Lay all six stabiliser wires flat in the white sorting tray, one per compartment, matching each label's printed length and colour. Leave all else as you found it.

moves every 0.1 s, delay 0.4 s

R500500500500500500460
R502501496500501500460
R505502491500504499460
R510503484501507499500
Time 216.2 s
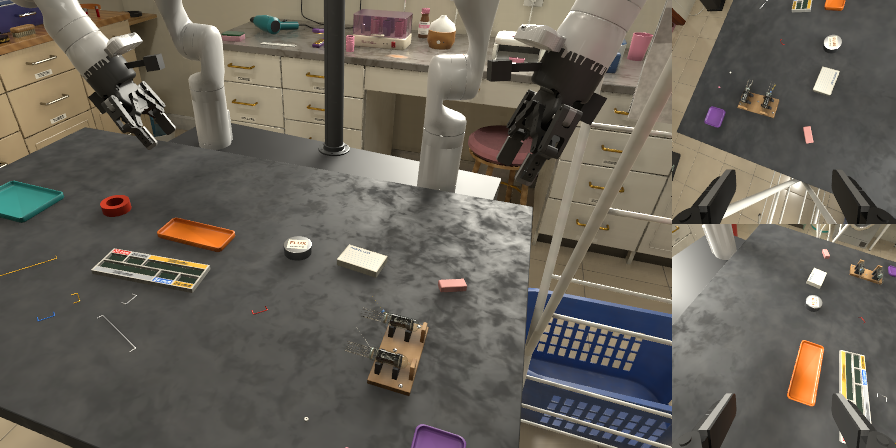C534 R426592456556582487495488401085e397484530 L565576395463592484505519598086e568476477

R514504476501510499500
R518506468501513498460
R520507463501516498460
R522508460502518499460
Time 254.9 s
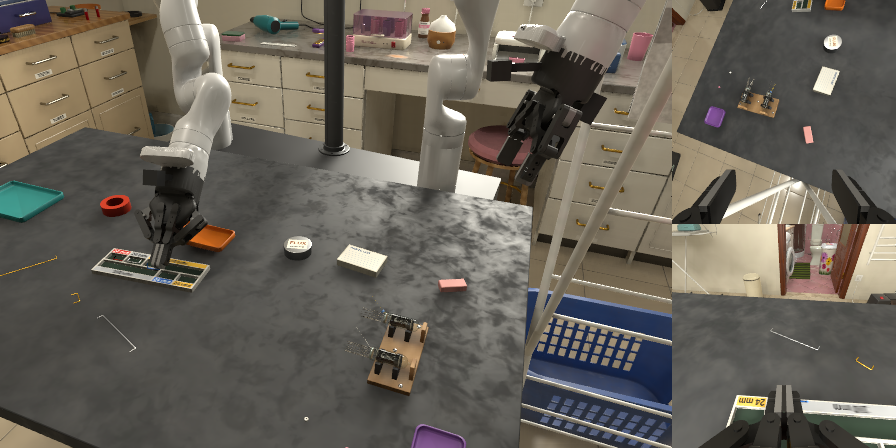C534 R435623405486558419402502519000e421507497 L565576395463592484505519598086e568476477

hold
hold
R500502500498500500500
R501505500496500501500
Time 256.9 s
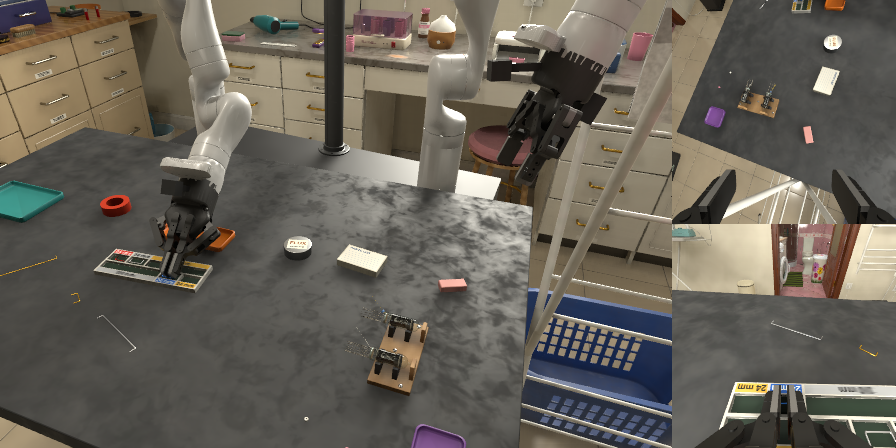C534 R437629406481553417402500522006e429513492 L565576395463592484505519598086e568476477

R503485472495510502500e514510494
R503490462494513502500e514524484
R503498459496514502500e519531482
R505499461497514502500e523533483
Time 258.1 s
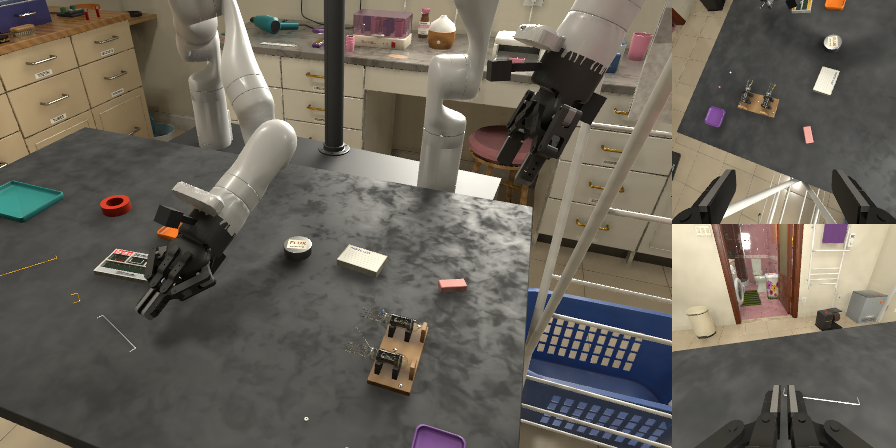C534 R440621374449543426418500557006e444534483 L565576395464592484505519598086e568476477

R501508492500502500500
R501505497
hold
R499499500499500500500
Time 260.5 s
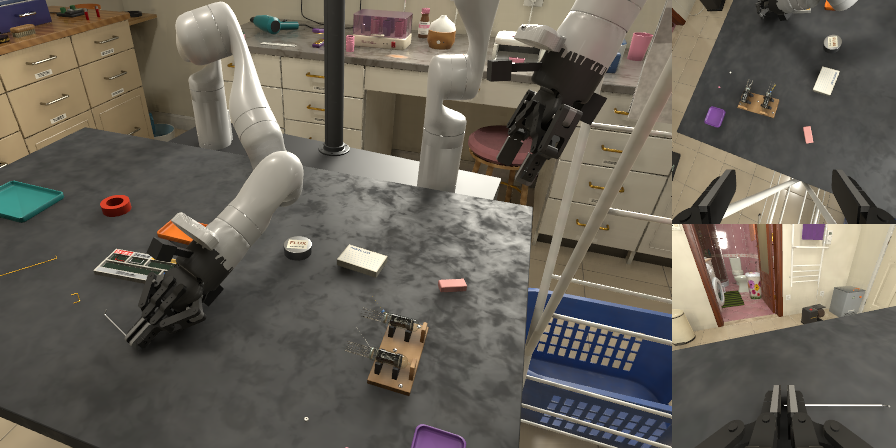C534 R436630369441543432425500566006e448551478 L565576395463592484505519598086e568476477

hold
hold
hold
hold
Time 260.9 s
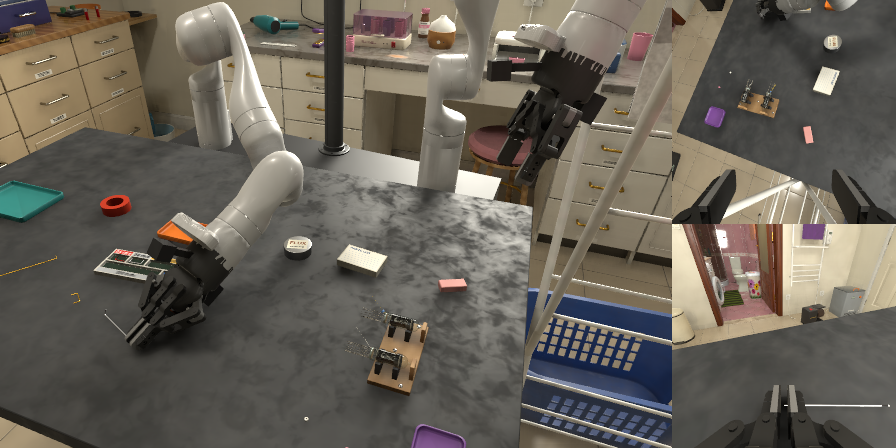C534 R436630369440544433425500566006e448551478 L565576395463592484505519598086e568476477

R501497501
R500491502
R498484509502499497500
R496480517505498495500
R493484526508495494500
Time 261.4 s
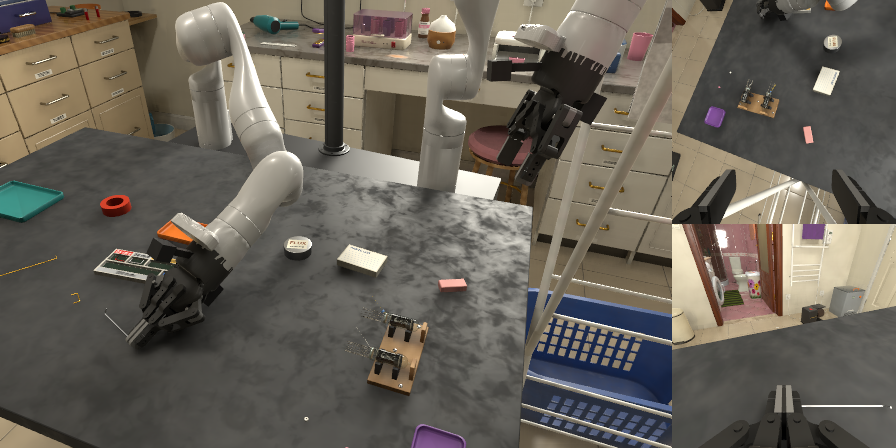C534 R436630369440544433425500566000e448551478 L565576395463592484505519598086e568476477

R494491533509493493500
R492494536508491493500
R493495536508488495500
R492497536507486496500
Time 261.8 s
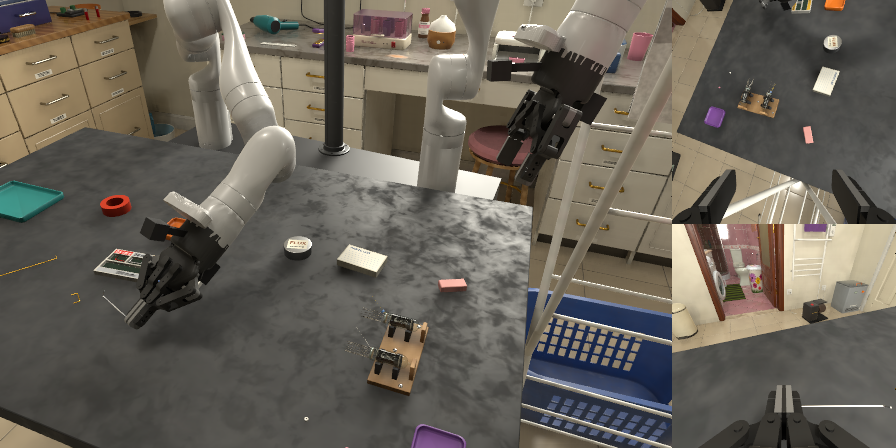C534 R435624375445550433423500564000e444541480 L565576395463592484505519598086e568476477

R493501536505484497500
R494503534504483498500
R495506528503485499500
R496506521502488499500
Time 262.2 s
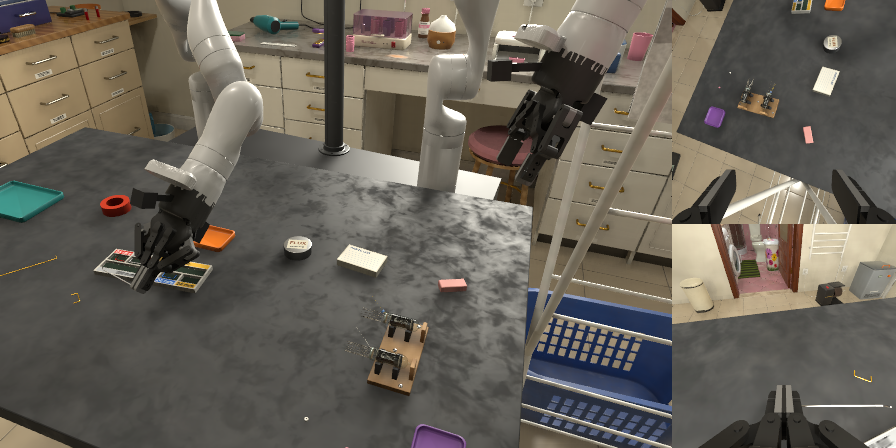C534 R432621390460561432414500551000e431520488 L565576395463592484505519598086e568476477

R498508513501492499500
R499507507500496500500
hold
R500501501500499500500
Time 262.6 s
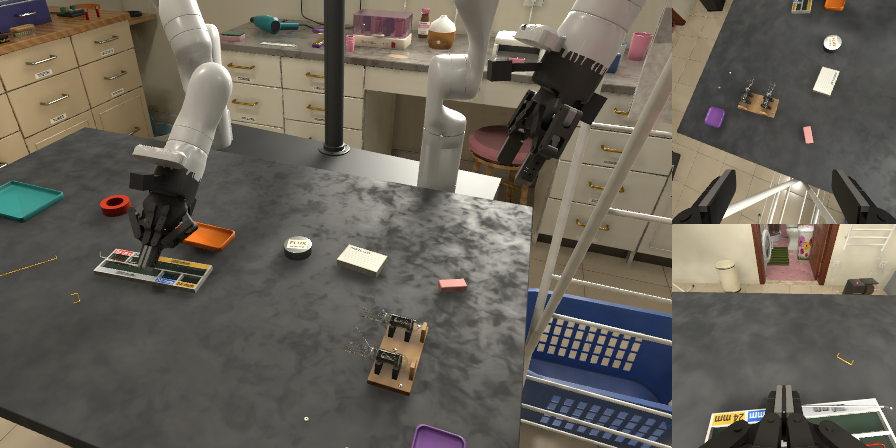C534 R430623404477566428405500530000e419507496 L565576395463592484505519598086e568476477

hold
hold
R500503499
R499506499500499500500
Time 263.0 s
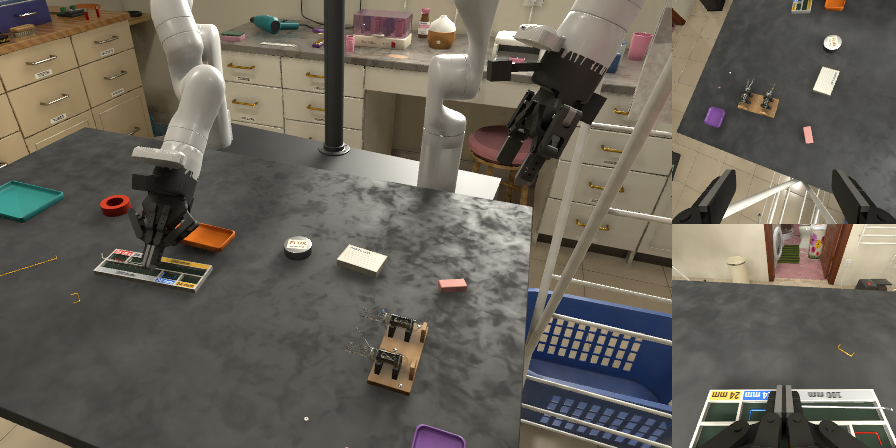C534 R429625407482566427403500524000e415507497 L565576395463592484505519598086e568476477

R499507500
R500504500
R501503500
R500503500500500500510
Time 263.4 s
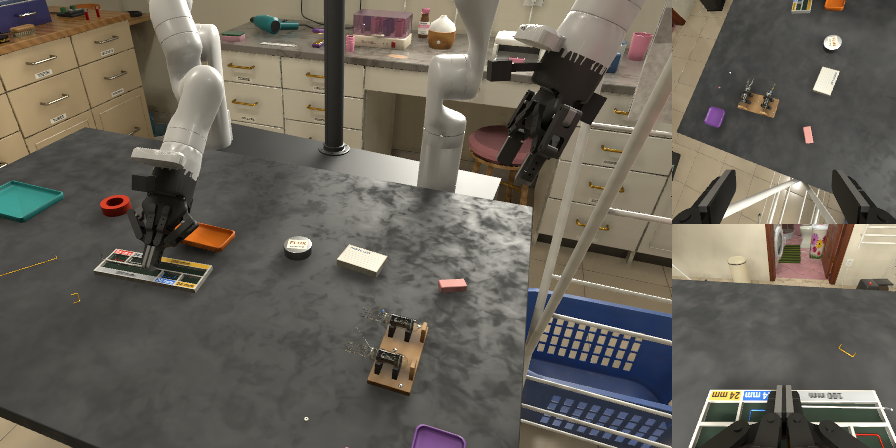C534 R429626406482566427403500524000e414507497 L565576395463592484505519598086e568476477

R499502500
hold
R499500500
hold
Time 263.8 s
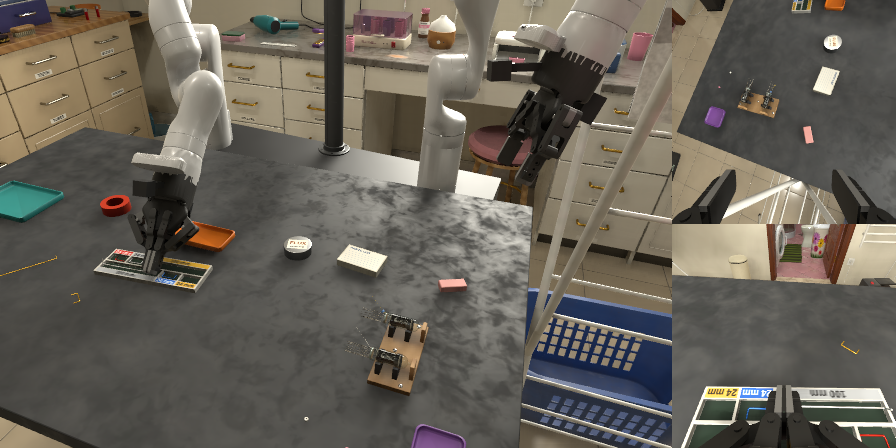C534 R429628407483566427403500523000e414508496 L565576395463592484505519598086e568476477

R500500500500500500492
hold
R500500500
hold
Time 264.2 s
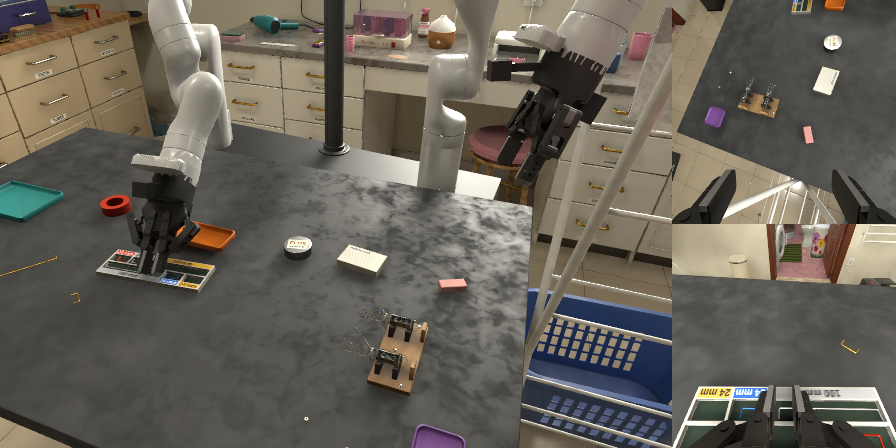C534 R429628407483566427403500523016e414509495 L565576395463592484505519598086e568476477

hold
hold
hold
R500495500
R499490500e498493506
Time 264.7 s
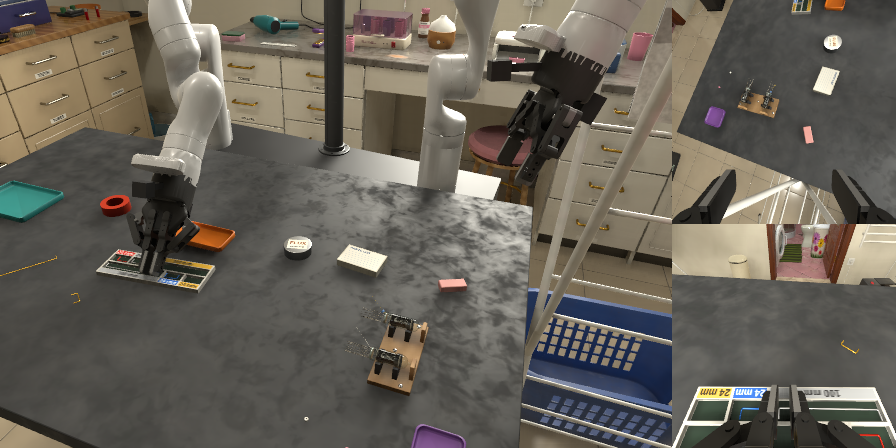C534 R429628407483566427403500523006e414509495 L565576395463592484505519598086e568476477

R497486499500504500500e503491508
R493486499501508500500e508493507
R491488498501512500500e505497502
R487491499501515500500e502503497
R485495499502517499500e500507494
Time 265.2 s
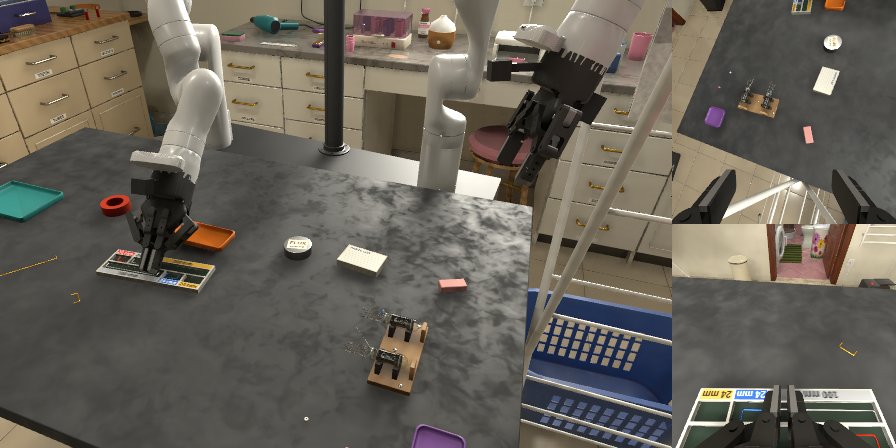C534 R429626407483566427403500523006e413507497 L565576395463592484505519598086e568476477

R483497498503518498500e500508492
R481499497505518497500
R480500497506518497500
R478499497507517495500
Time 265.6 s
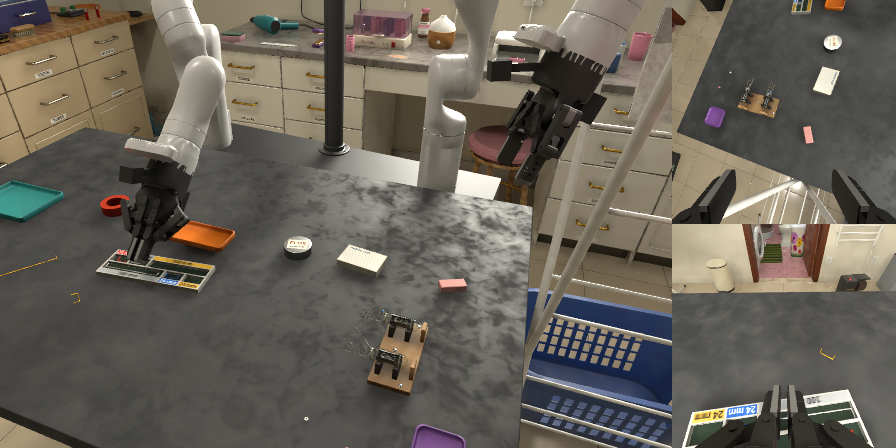C534 R424621406471567431408500539006e415506498 L565576395463592484505519598086e568476477

R478502497508515493500
R475502496509514491500
R477504497510512490500
R475506497510510488500
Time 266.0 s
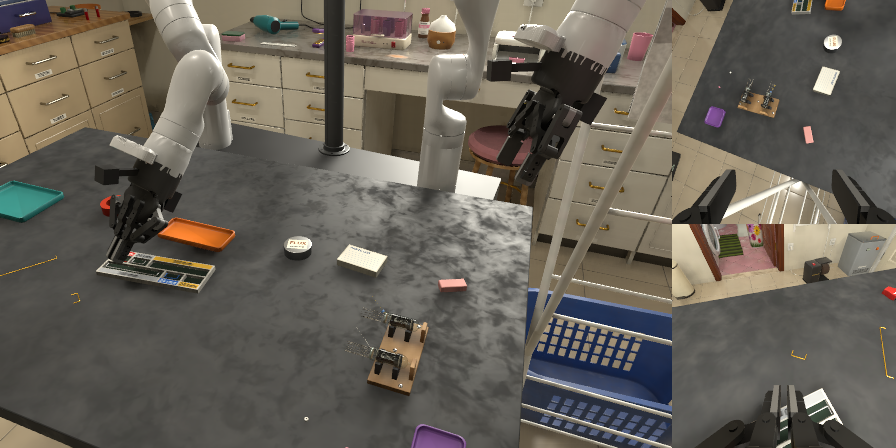C534 R416619405457572446422500562006e415509495 L565576395463592484505519598086e568476477

R476508496510508487500
R478509496509506488500
R484510497507504489500
R489510498505503492500
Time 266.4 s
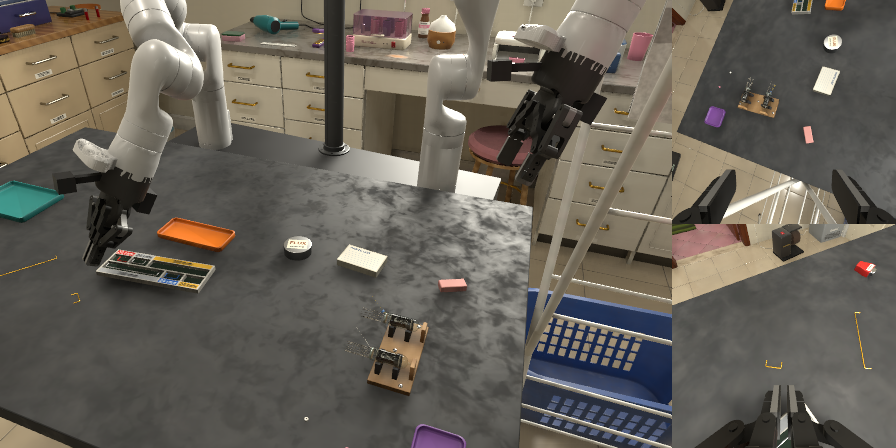C534 R406620404458584465437500577006e406515491 L565576395463592484505519598086e568476477

R492509499503501495500
R498506500
R498502500
R500500500500500500500
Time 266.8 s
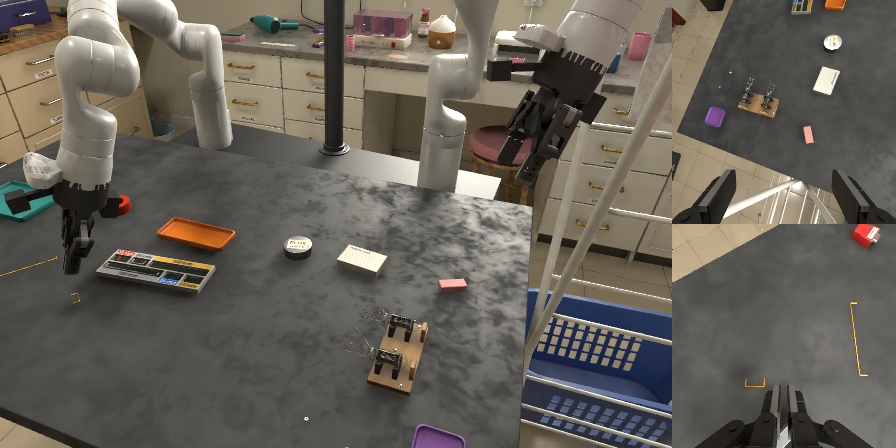C534 R398624402471594481444500583006e394524487 L565576395463592484505519598086e568476477

R500500500
hold
R503502497
R505502492
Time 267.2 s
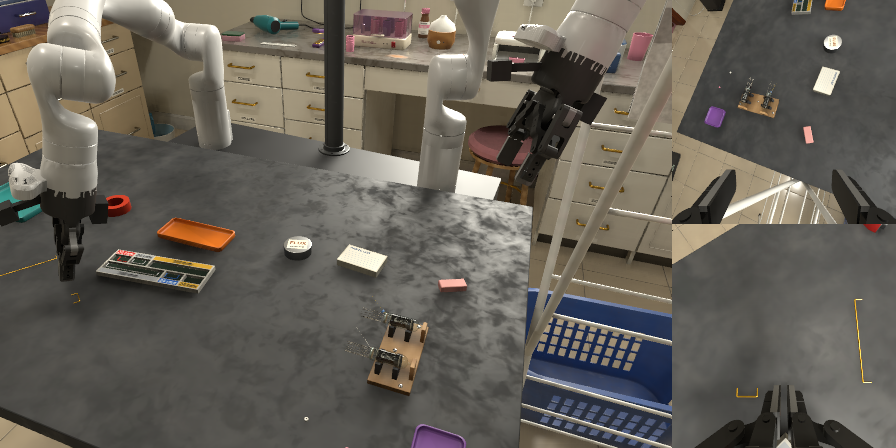C534 R396627402476596484445500583006e391527486 L565576395463592484505519598086e568476477

R508504488
R509504486
R507505489
R504504494
R500503498
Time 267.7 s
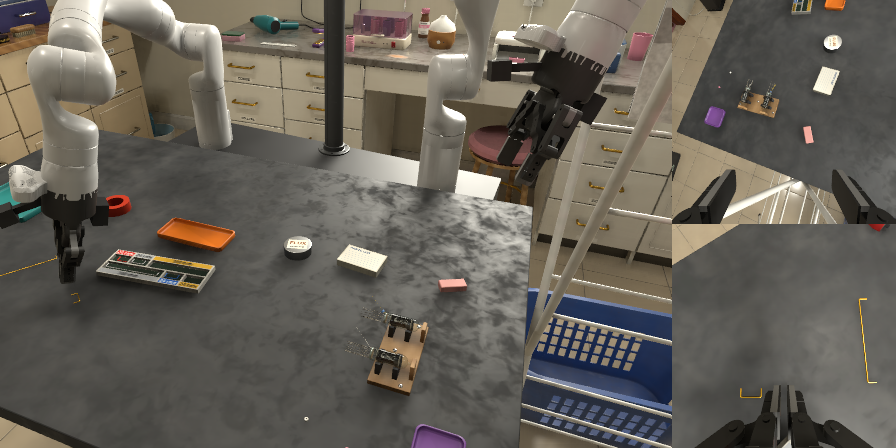C534 R397627400476596484445500583006e392529485 L565576395463592484505519598086e568476477

R500504499
R501504501
R502502501
hold
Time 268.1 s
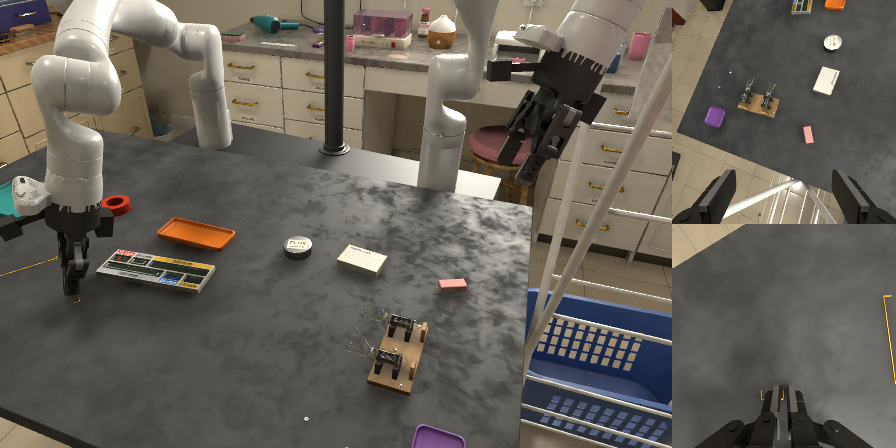C534 R400629396476596484445500583006e396534481 L565576395463592484505519598086e568476477

R501502501
hold
hold
hold
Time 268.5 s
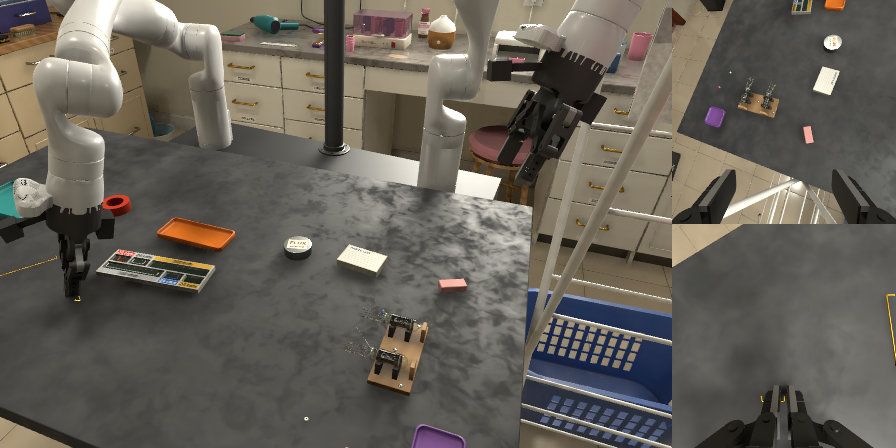C534 R400630396476596484445500583006e396534481 L565576395463592484505519598086e568476477

R500502500500500500494
hold
hold
hold
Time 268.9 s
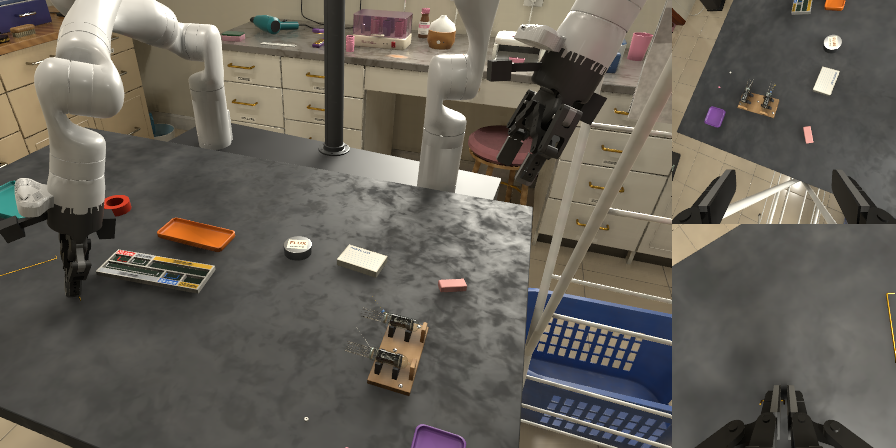C534 R400630396476596484445500583006e396534481 L565576395463592484505519598086e568476477

hold
hold
hold
hold
R500497501
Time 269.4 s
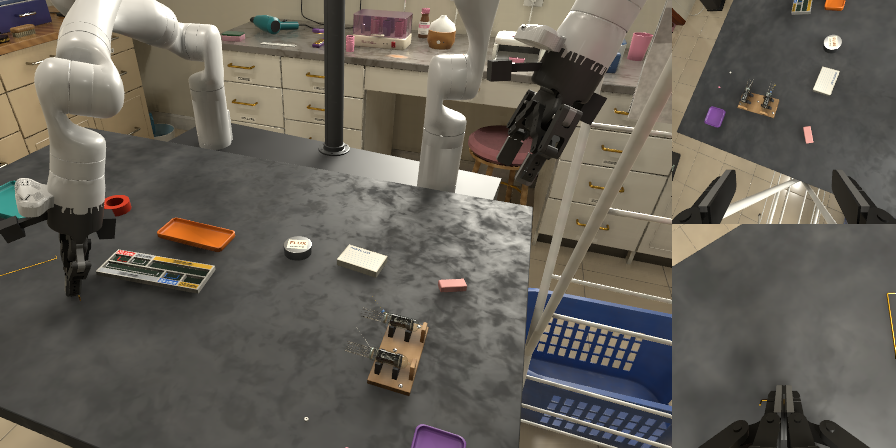C534 R400630396476596484445500583000e396534481 L565576395463592484505519598086e568476477

R501492501
R506486501498497503500
R512485501496494506500
R521488503493490509500
R525490504492488511500
R528492505491487511500
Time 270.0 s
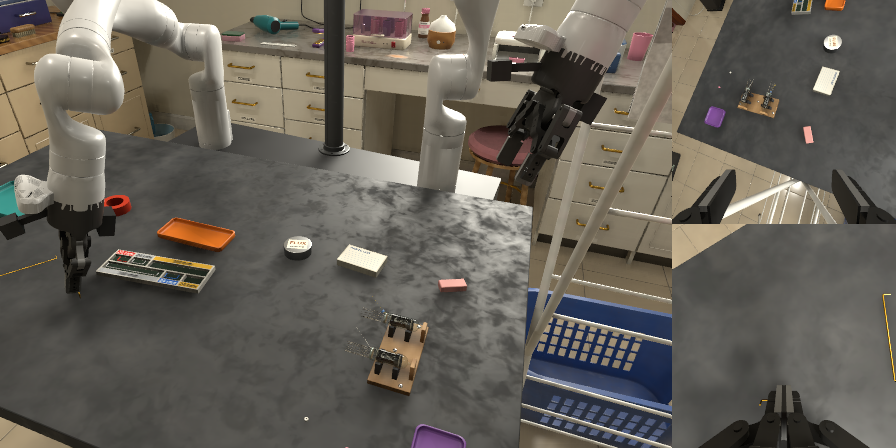C534 R401628396475595483445500583000e396533482 L565576395463592484505519598086e568476477

R529495505491486509500
R529496506490486508500
R530496506490485508500
R533498506491484506500
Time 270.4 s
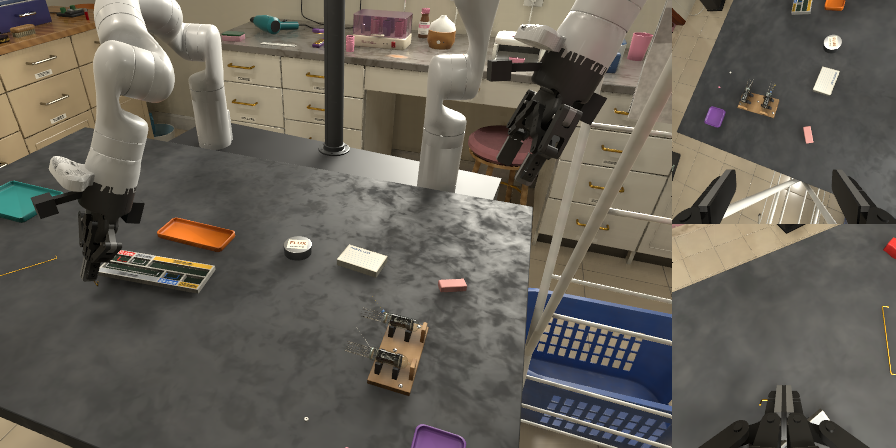C534 R410623397466589469432500574000e402523486 L565576395463592484505519598086e568476477

R534500506492483505500
R534501506493483504500
R536503506495483502500
R530505505497484501500
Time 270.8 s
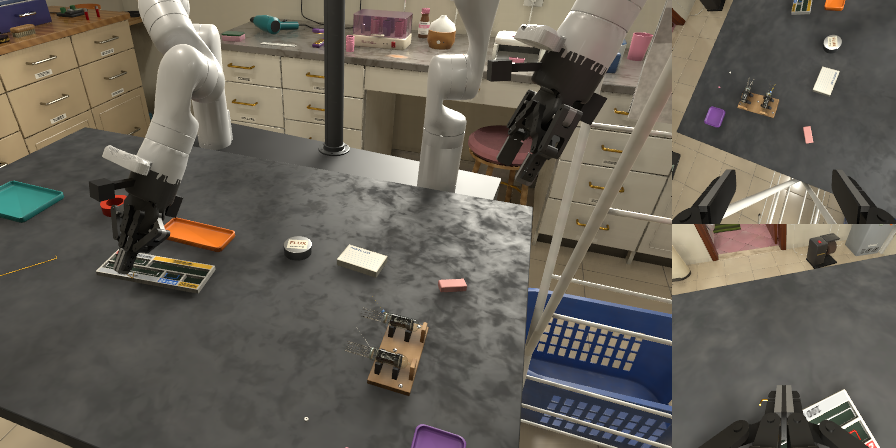C534 R423621400465579449418500557000e411514491 L565576395463592484505519598086e568476477

R524506504498487501500
R516508503499492500500
R510508502500495499500
hold
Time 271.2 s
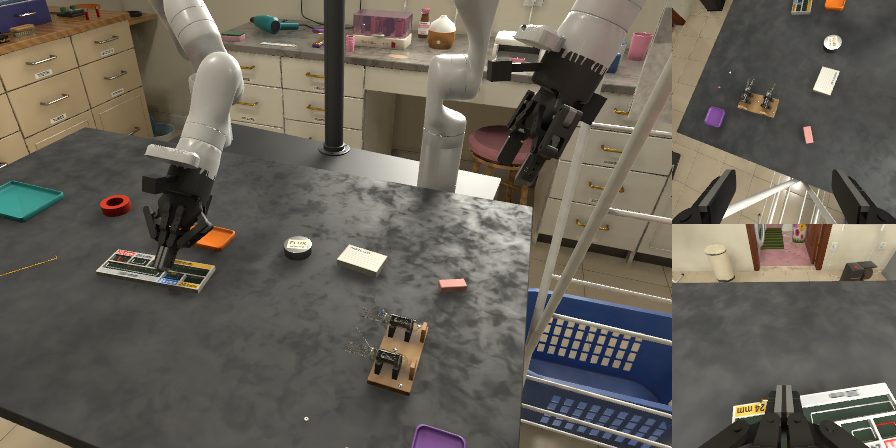C534 R438622403476572435406500534000e418509495 L565576395463592484505519598086e568476477

R500501500
hold
hold
hold
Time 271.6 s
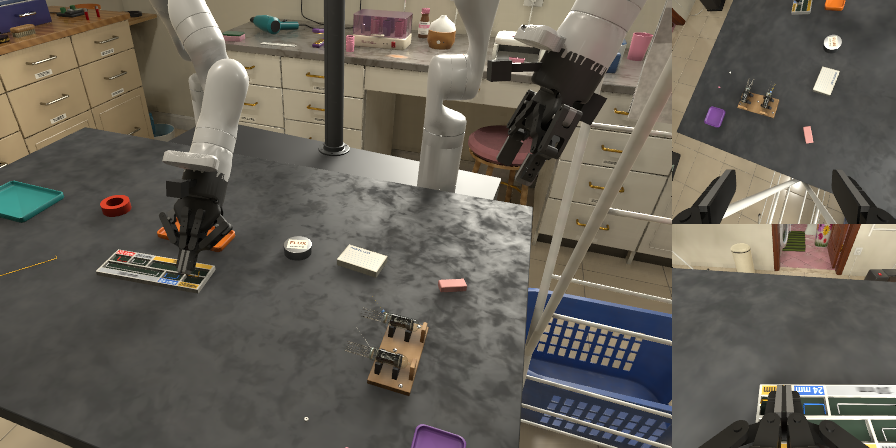C534 R445625404484571431403500523000e419510494 L565576395463592484505519598086e568476477

R500502499499499500500
R500504499
R499506500
R500504500
R500504500
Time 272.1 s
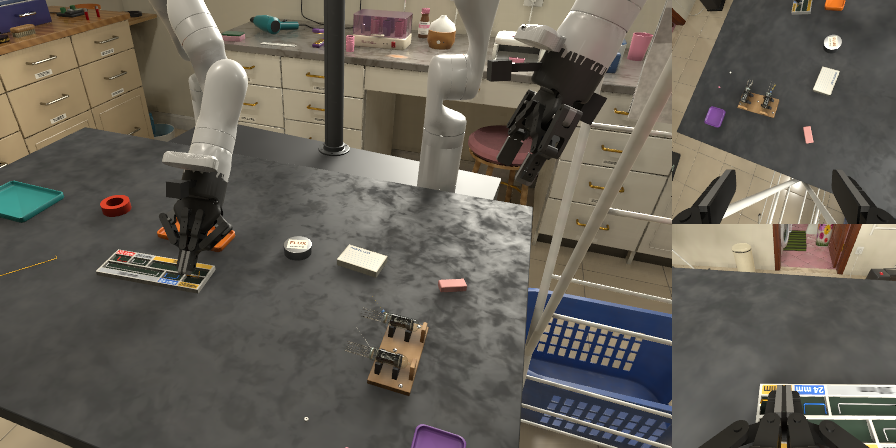C534 R445625404484571431403500522000e419510494 L565576395463592484505519598086e568476477

R500505500500500501510
hold
R502501500
hold
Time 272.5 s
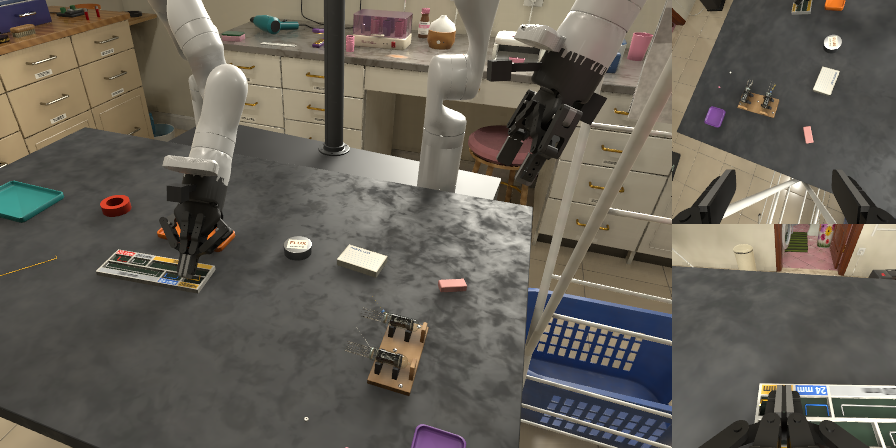C534 R445627404485570431402501522000e419511493 L565576395463592484505519598086e568476477

R501500500501499499505
hold
R499499499500500500500
hold
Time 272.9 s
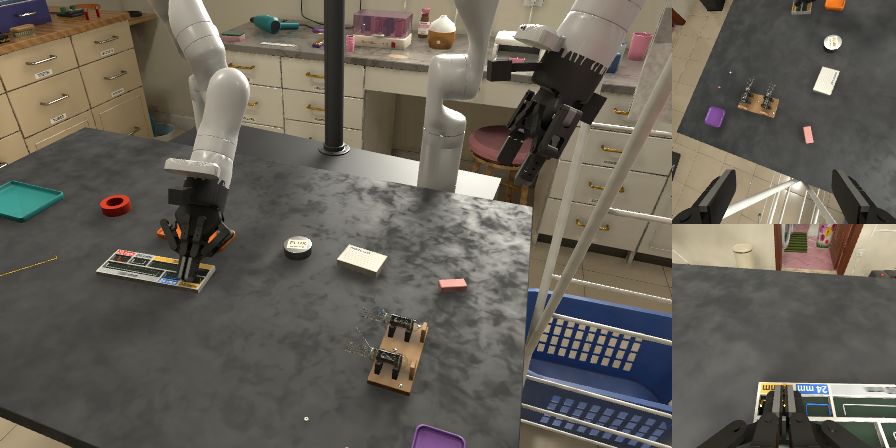C534 R445628404484570431402500522010e420512493 L565576395463592484505519598086e568476477

hold
hold
hold
R500495500
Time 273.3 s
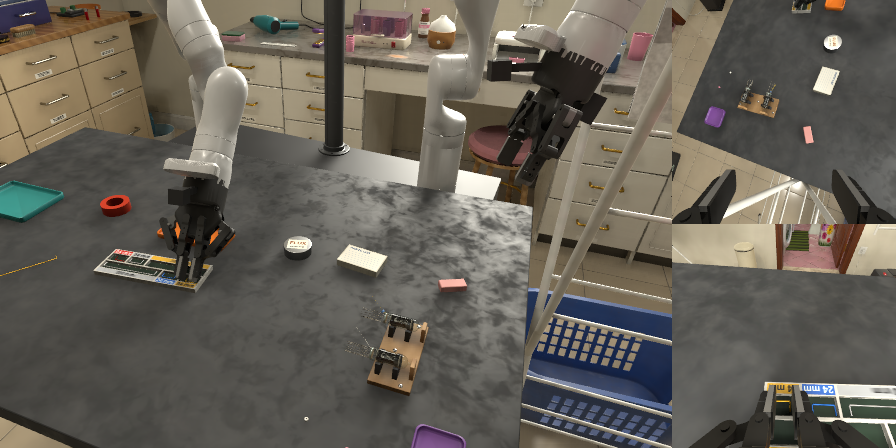C534 R445628403485571431402500521010e419512493 L565576395463592484505519598086e568476477

R499490501
R492484503500497500500
R481484506500493500500
R466485510501488500500e458480521
R458490515503483499500
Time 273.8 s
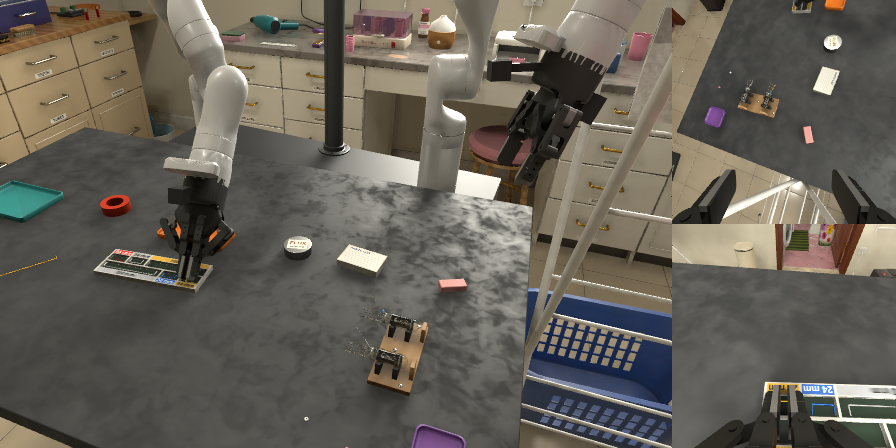C534 R445627403485571431402500521006e419511493 L565576395463592484505519598086e568476477

R456495515504482499500
R461498514504483500500
R466500513504486500500
R468500511505488500500
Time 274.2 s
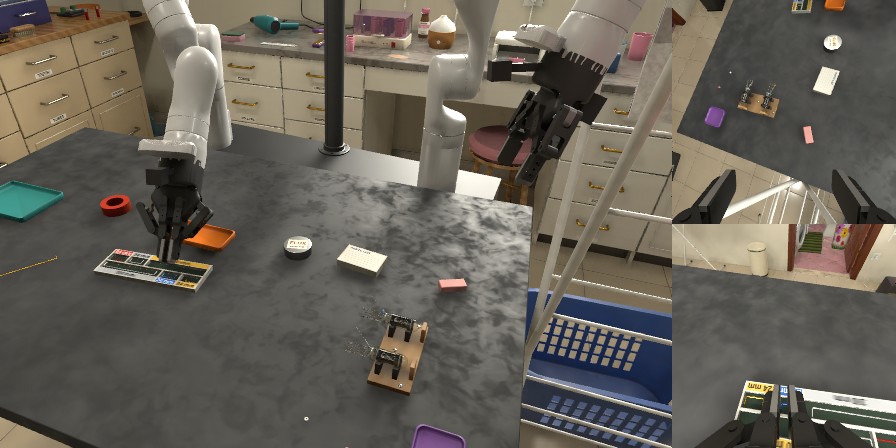C534 R435621407494572430400499508006e410504500 L565576395463592484505519598086e568476477

R472501510506488500500
R472500508505488500500
R470502509506488501500e495498504
R470503510507488502500e495501501
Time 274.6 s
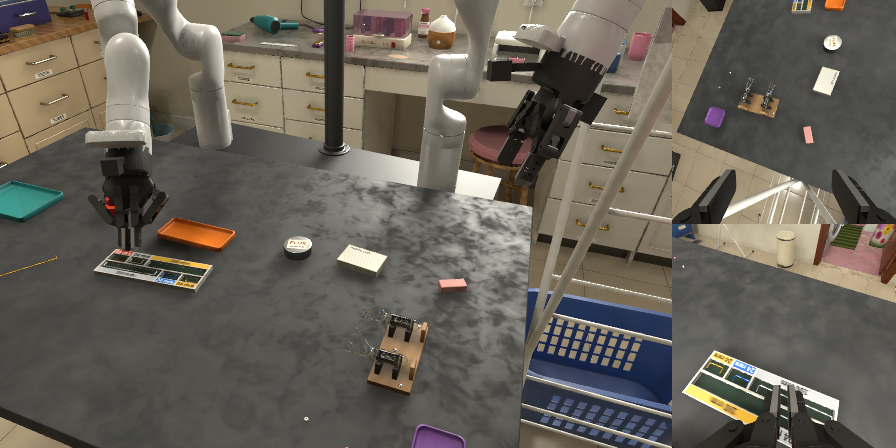C534 R418620413509576435401499485006e392499510 L565576395463592484505519598086e568476477

R469504511508488503500
R466507511509487504500
R468509510509487504500
R473510509508489504500
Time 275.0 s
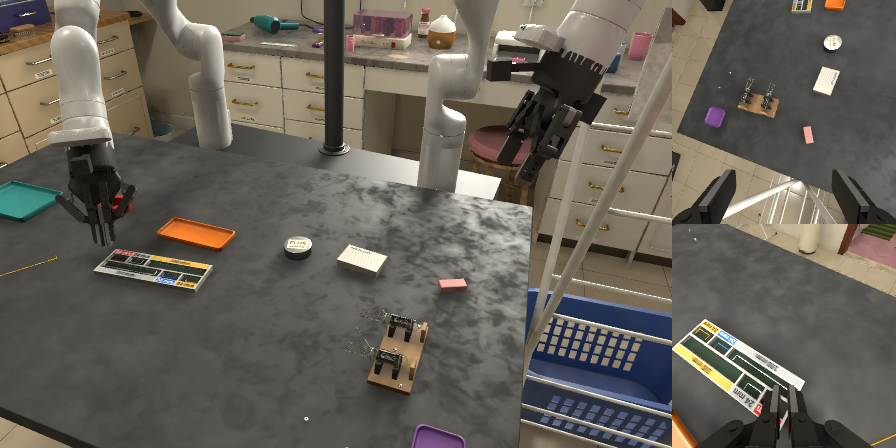C534 R406620417519581445406500467006e390497513 L565576395463592484505519598086e568476477

R480511507506492503500
R487510504504495502500
R494508502503497501500
R498503500
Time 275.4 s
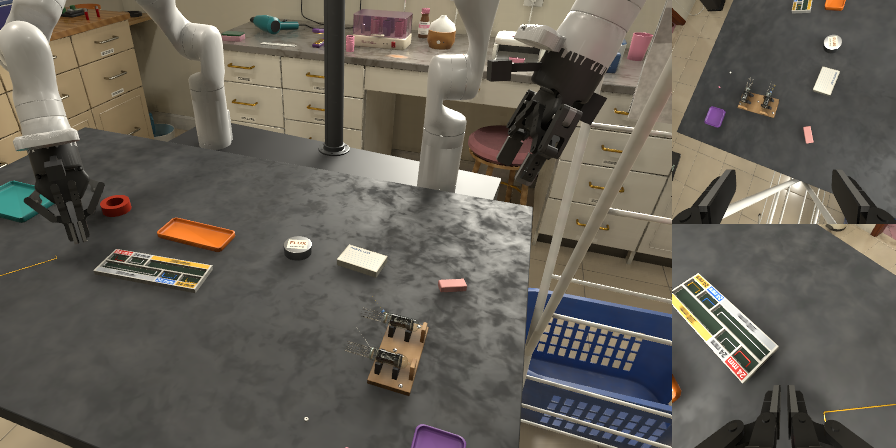C534 R392623422523588459414500450006e388499511 L565576395463592484505519598086e568476477

hold
hold
hold
hold
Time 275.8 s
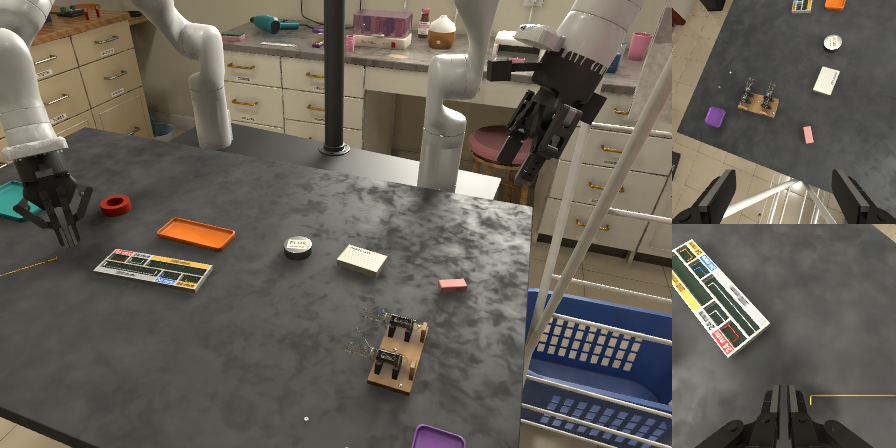C534 R387627423524591466417500444006e385503508 L565576395463592484505519598086e568476477

R496501496
R491502493
R486505491
R487505491
R491505494
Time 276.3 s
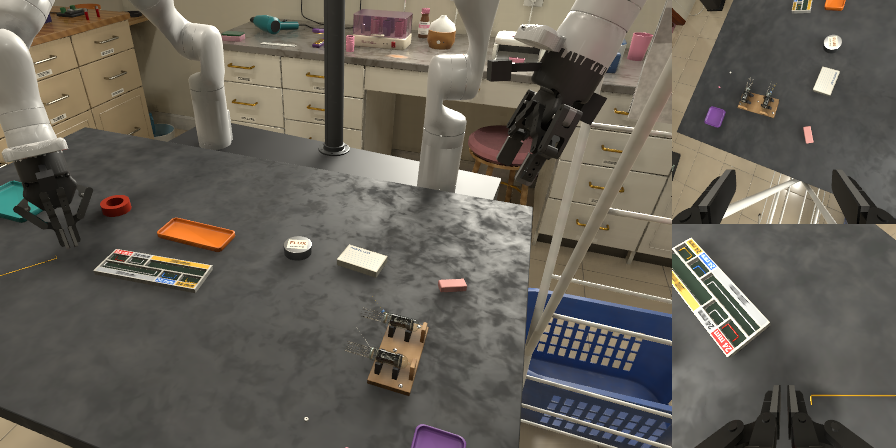C534 R387627423524591466417500444006e386503508 L565576395463592484505519598086e568476477

R495503497
R499504499
R501504499
R502502498
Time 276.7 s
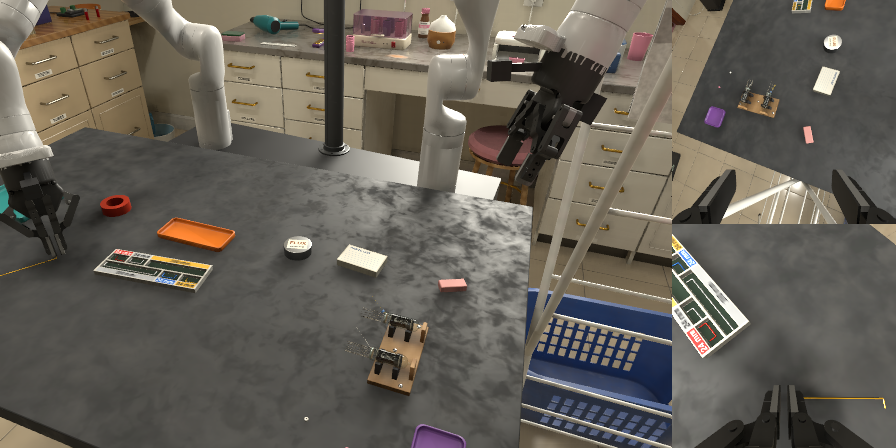C534 R382628420524591466417500444006e383506505 L565576395463592484505519598086e568476477

R503501497
hold
R501502499
hold
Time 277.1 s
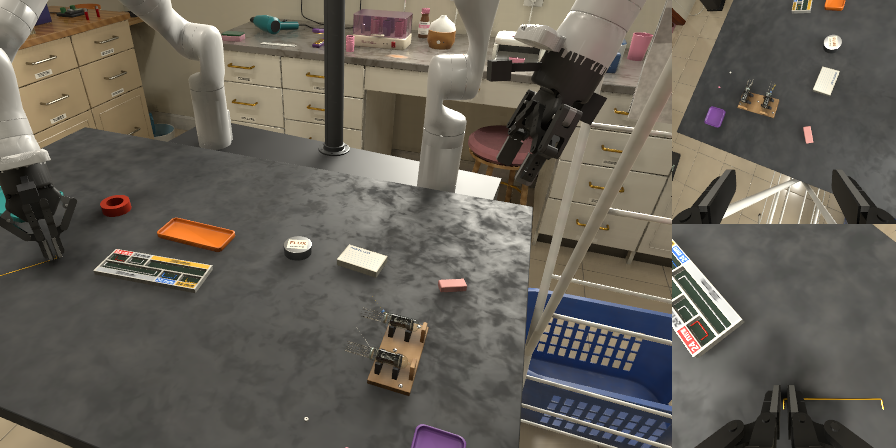C534 R381630419524591466417500444006e382508504 L565576395463592484505519598086e568476477

hold
hold
R500502500500500500494
hold
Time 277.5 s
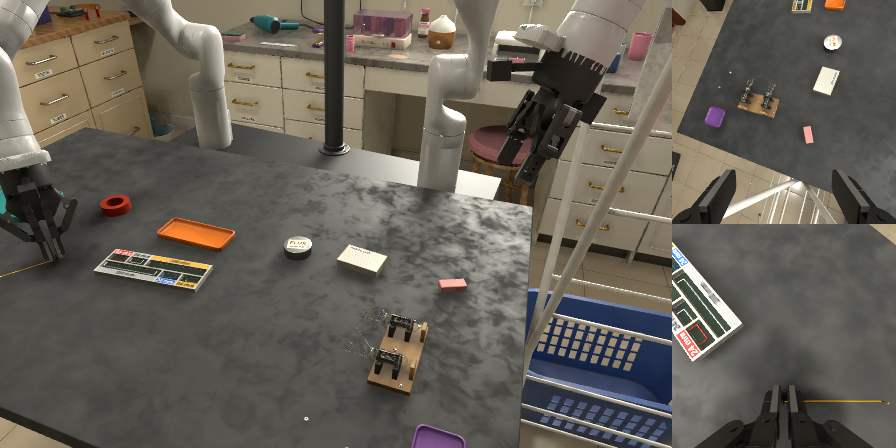C534 R382630418524591466417500444006e382508504 L565576395463592484505519598086e568476477

R500502501
hold
hold
hold
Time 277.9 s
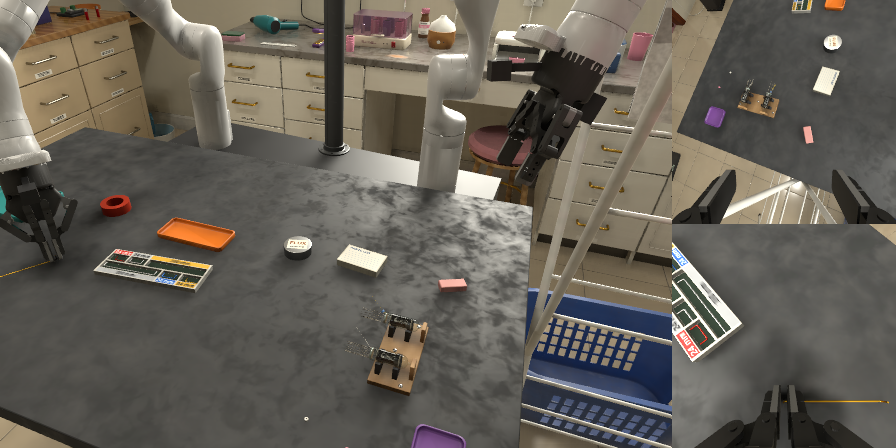C534 R382630418523591466417500444006e382508504 L565576395463592484505519598086e568476477

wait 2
R500497501
R502492501500501500500
R508486498497503499500
R516485497496506498500
R526489496494510496500
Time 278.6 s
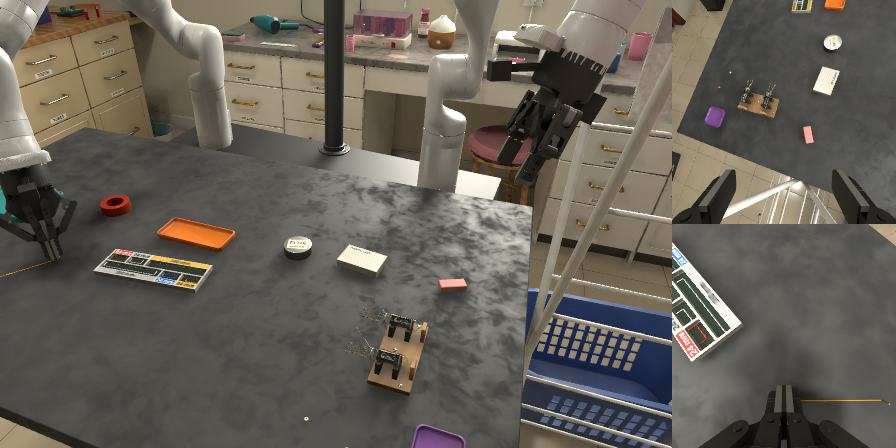C534 R382630418523591466417500444000e382508504 L565576395463592484505519598086e568476477

R533491494491512496500
R535494495491513497500
R534495496492513497500
R532496496493512497500e509493505
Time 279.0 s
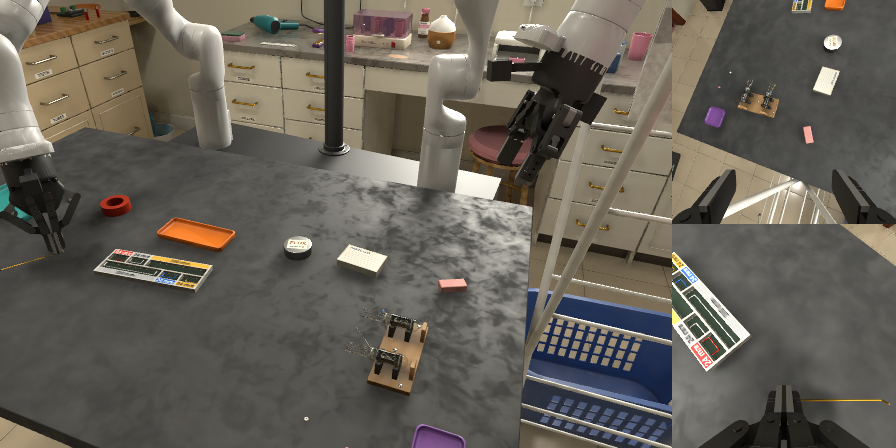C534 R386625418523589462415500448000e384504507 L565576395463592484505519598086e568476477

R529498496494511498500
R528498496495510499500
R529499497495510499500
R531499496495511500500e507503493
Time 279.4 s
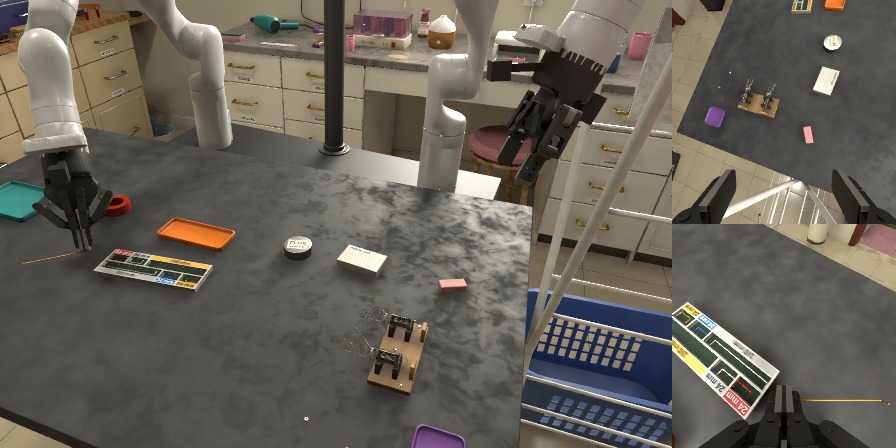C534 R400622415520583447406500465000e388499511 L565576395463592484505519598086e568476477

R533500495495512500500e520503488
R539499493495514500500e535504484
R544502494496515500500e545506481
R546503493496516501500
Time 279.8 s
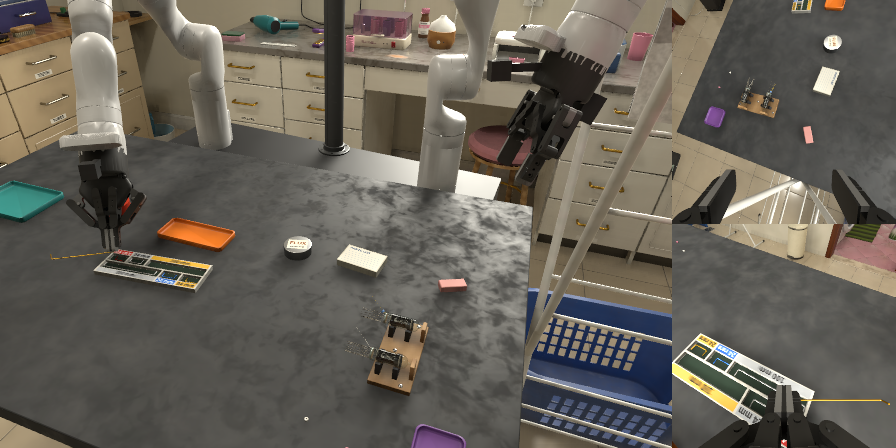C534 R413621414513578438402500480000e389499511 L565576395463592484505519598086e568476477

R542504492497516501500
R537505494498514501500
R530506495499511501500
R520507497500507501500
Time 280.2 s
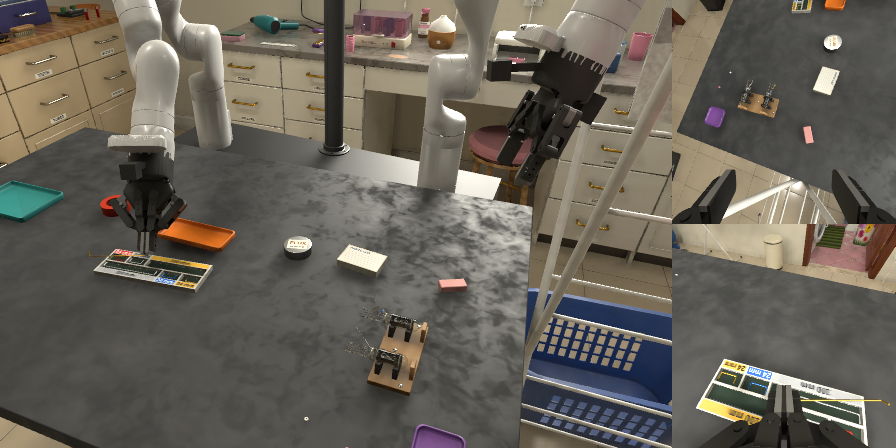C534 R430622411500573432400501500000e402500505 L565576395463592484505519598086e568476477

R511507498500504500500
R504504499
hold
hold
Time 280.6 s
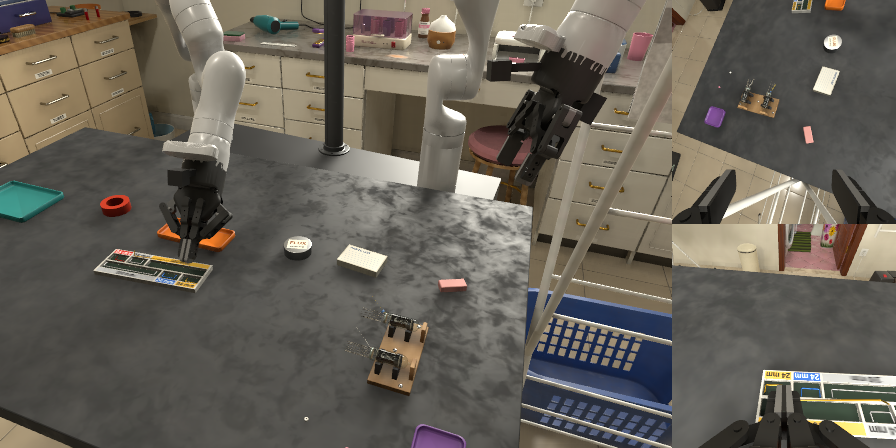C534 R446623409485571431402500521000e423505499 L565576395464592484505519598086e568476477

R501502499
R501504499
R501505500
R500504500
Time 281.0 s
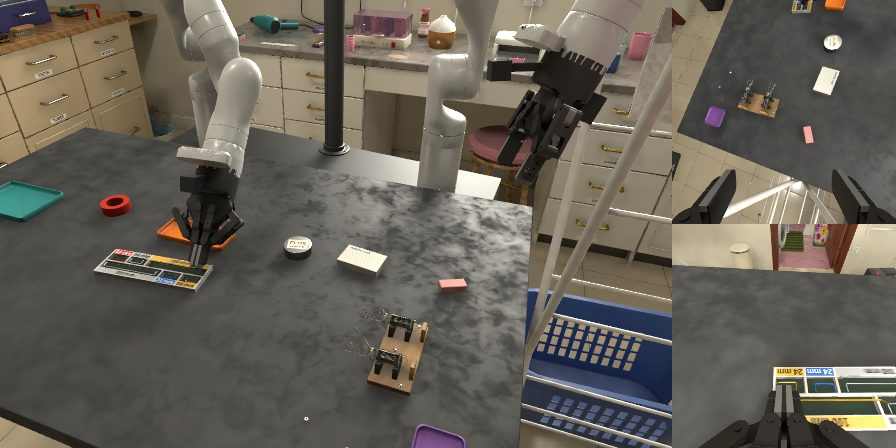C534 R448626408483571431403500524000e426508497 L565576395463592484505519598086e568476477

R500504500
R500505500500500500510
R499502500
R499501501
